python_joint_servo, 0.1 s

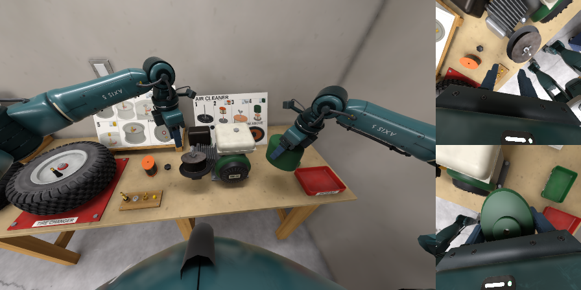R joints 71 65 -66 114 -99 83 13, 458 -265 238, 24 16 -96, 56 -83 0, 83. L joints 91 26 -81 87 -90 99 -2, 501 99 279, 1 0 -100, -89 -45 -1, 42. Torso joints 457. Base. Head -5 42. Camera 112 -8 592, 74 -7 -67, -9 -100 0
right.servo_j([1.234, 1.128, -1.148, 1.990, -1.723, 1.456, 0.231])
right.gripper.move(0.083)
left.servo_j([1.587, 0.458, -1.420, 1.518, -1.575, 1.726, -0.040])
left.gripper.move(0.042)
torso.move(0.457)
base.move(0.000, 0.000, 0.000)
head.move(-0.090, 0.732)

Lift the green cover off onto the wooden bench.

right.servo_j([1.132, 1.134, -1.187, 1.937, -1.848, 1.328, 0.321])
right.gripper.move(0.072)
left.servo_j([1.582, 0.383, -1.425, 1.517, -1.579, 1.716, -0.255])
